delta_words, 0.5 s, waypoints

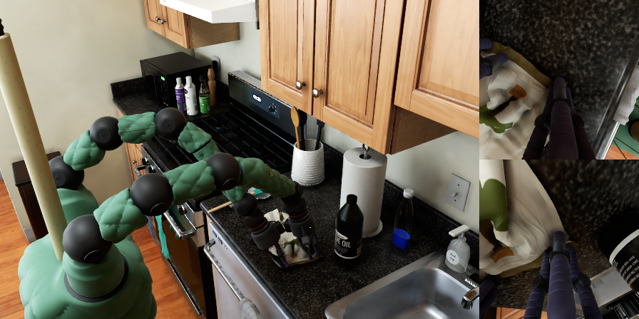R 195 1009 1136, 30 94 -16, 82 -18 54, 19. L 93 1008 1091, 48 85 -22, -29 -8 -95, 4. Camera 1027, -3 49 87, 100 5 0

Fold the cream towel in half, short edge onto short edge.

R left 1 down 5 near 1 tipaway 0 close 8 L right 1 away 1 close 4
